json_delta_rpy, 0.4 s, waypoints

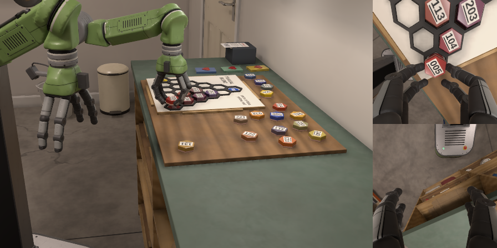R 392 -238 147, 0 0 -100, 0 100 0, 126, tips 18 -74 147, 18 74 147, -18 74 147, -18 -74 147. L 451 250 56, -1 0 -100, 100 -2 -1, 39, tips 18 28 147, 18 -27 147, -18 -22 146, -18 22 145. Base. Camera 902 -1003 554, -28 87 -40, 95 31 2

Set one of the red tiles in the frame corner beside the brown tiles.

{"right": {"position": {"x": 0.3, "y": 0.0, "z": -0.1}}, "left": {"position": {"x": 1.5, "y": 0.1, "z": -13.6}, "rotation": {"roll": 0.0, "pitch": -0.3, "yaw": -0.5}, "grip": 0.32, "thumb": {"thumb_x": 0.0, "thumb_y": 1.0, "thumb_z": 0.0}, "index": {"index_x": 0.0, "index_y": -1.0, "index_z": 0.0}, "middle": {"middle_x": 0.0, "middle_y": -2.0, "middle_z": 0.0}, "ring": {"ring_x": 0.0, "ring_y": 2.0, "ring_z": 0.0}}}
